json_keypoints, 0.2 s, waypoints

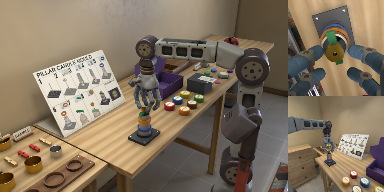R 652 112 142, 0 0 -100, 97 -24 0, 33, tips 19 -24 146, 18 25 147, -18 24 146, -18 -24 147. Base. Camera 55 976 695, 52 -74 -43, -82 -58 0
{"arm": {"points": [651.5, 111.3, 262.2, 625.9, 118.1, 142.2, 677.1, 105.4, 142.2], "thumb": [18.6, -24.0, 146.4], "index": [18.4, 24.7, 146.6], "middle": [-18.4, 23.9, 146.4], "ring": [-18.4, -24.2, 146.6]}, "base": [0.0, 0.0, 0.000]}

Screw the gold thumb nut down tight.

{"arm": {"points": [666.1, 115.9, 262.4, 646.8, 98.3, 142.4, 686.2, 133.5, 142.5], "thumb": [18.6, -24.3, 146.3], "index": [18.4, 24.6, 146.6], "middle": [-18.4, 23.7, 145.9], "ring": [-18.4, -23.6, 145.9]}, "base": [0.0, -0.7, 0.000]}
